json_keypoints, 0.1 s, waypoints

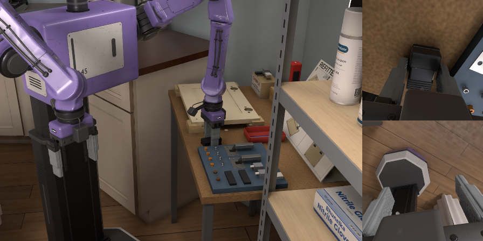R 341 -250 981, 0 0 -100, -1 -100 0, 94. L 312 339 801, 0 0 -100, 90 -44 1, 45. Base. Camera 1145 -757 1548, -60 67 -44, 74 67 1
{"right": {"points": [340.9, -250.3, 1100.6, 341.0, -193.2, 980.7, 340.2, -307.2, 980.6]}, "left": {"points": [311.3, 339.4, 920.6, 341.1, 324.5, 800.8, 282.7, 353.4, 800.4]}, "base": [0.0, 0.0, 0.000]}

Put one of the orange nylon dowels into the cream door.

{"right": {"points": [339.9, -251.5, 1100.8, 339.5, -194.3, 980.9, 339.7, -308.3, 980.7]}, "left": {"points": [326.4, 320.5, 969.1, 355.7, 306.3, 849.2, 298.5, 334.6, 848.9]}, "base": [-0.2, 0.0, -0.001]}
